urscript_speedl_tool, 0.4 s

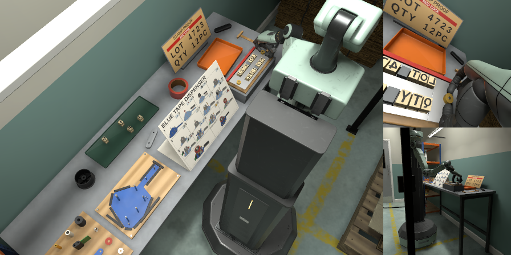R 340 1361 1220, 0 100 0, -62 0 79, 12, tips 17 34 128, 24 76 129, 8 53 77, -13 50 69. Base. Camera 2296, -2 87 50, 100 2 0

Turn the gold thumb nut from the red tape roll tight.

speedl(in_tool([0.001, 0.005, 0.001, 0.00, 0.00, -0.56]), a=5)
rq_move(229)
set_thumb([0.000, 0.003, 0.000])
set_index([0.000, 0.000, 0.000])
set_middle([0.000, 0.000, 0.000])
set_ring([0.000, 0.000, 0.000])
set_base([0.000, 0.000, 0.000])
